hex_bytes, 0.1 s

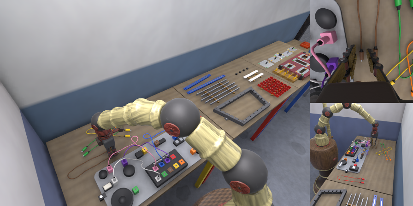R -186 886 503, 5 100 4, -56 0 83, 28. Base. Camera 1755, 4 70 71, 100 -6 0

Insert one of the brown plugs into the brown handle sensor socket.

7DB80385D8077FF816CA6800800800
